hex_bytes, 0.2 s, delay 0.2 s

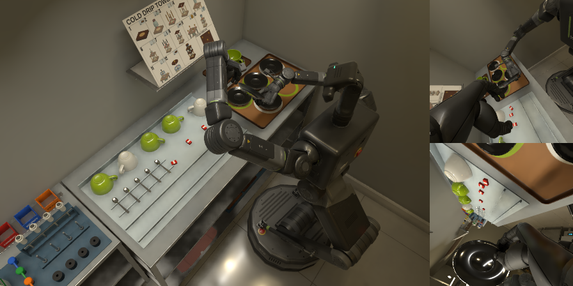R 202 1074 1034, -63 -48 -61, -29 87 -39, 0, tips 17 39 124, 23 54 126, 6 52 126, -12 47 121, -28 49 110. L 64 873 911, -7 99 -10, -58 -12 -80, 51, tips 15 -14 124, 24 -80 125, 6 -80 125, -10 -40 66, -22 -39 60. Base. Camera 1284, 0 81 58, 100 0 0

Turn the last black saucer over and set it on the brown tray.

8487A55A46657D27E5FFF8008008008008008008008008008008008008008008008007FB7FF800800800769800800800800800800800800800800800800800800800800800800
